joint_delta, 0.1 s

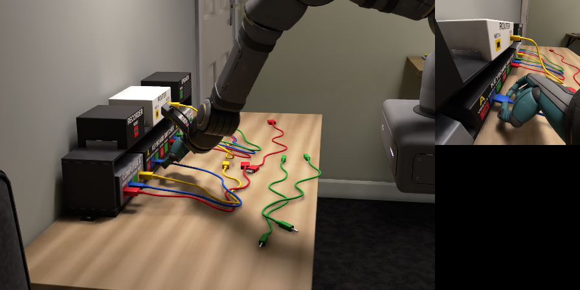R joints -21 68 -27 93 79 -23 42, 597 -123 789, 70 -1 -72, -6 -100 -4, 4, tips 14 28 90, 15 52 91, 6 38 53. Torso joints 580. Base. Camera 283 1009 1165, 17 -95 -28, -98 -17 -1

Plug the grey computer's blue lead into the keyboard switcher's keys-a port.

R500500501496507500493496t503519489i504483490m500500500 B500500500
